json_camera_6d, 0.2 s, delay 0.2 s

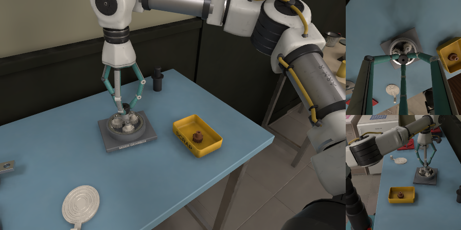R -141 -23 684, -5 77 63, 86 35 -37, 25, tips 0 -19 199, 17 8 199, -16 9 199. Camera 521, 4 -77 -63
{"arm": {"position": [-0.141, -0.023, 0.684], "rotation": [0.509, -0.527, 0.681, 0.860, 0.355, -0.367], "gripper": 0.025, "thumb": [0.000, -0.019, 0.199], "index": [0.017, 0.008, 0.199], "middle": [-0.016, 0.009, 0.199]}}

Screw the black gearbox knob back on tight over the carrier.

{"arm": {"position": [-0.141, -0.023, 0.684], "rotation": [0.999, 0.051, 0.011, -0.024, 0.635, -0.773], "gripper": 0.010, "thumb": [0.000, -0.008, 0.195], "index": [-0.001, 0.001, 0.192], "middle": [0.001, 0.000, 0.193]}}
